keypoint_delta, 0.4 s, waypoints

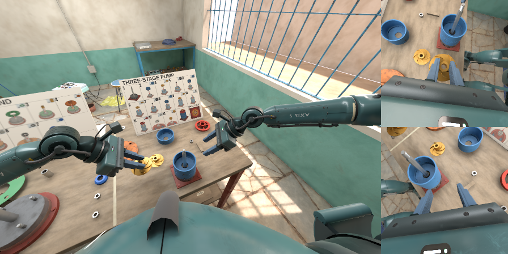R 65 412 325, -63 77 4, 7 0 100, 59. L -172 386 236, 60 77 22, 34 0 -94, 24. Base. Camera 530, 0 68 73, 100 0 0

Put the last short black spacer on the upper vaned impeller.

R610536583502501519499501480 L619443500486499554475498526 B500500500
